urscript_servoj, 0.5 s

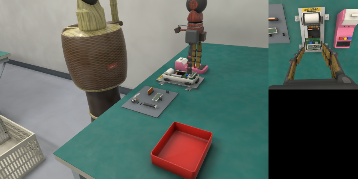R joints -22 29 35 81 0 35 1, 587 224 87, -1 0 -100, -35 94 0, 68. Torso joints 295. Base. Camera 1178 -500 482, -74 48 -48, 58 81 -9
servoj([-0.3815, 0.4995, 0.6148, 1.4175, 0.0011, 0.6151, 0.0244])
rq_move(123)
set_torso([0.295])
set_base([0.000, 0.000, 0.0000])

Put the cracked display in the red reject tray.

servoj([-0.3855, 0.5311, 0.6243, 1.4019, -0.0019, 0.5901, 0.0222])
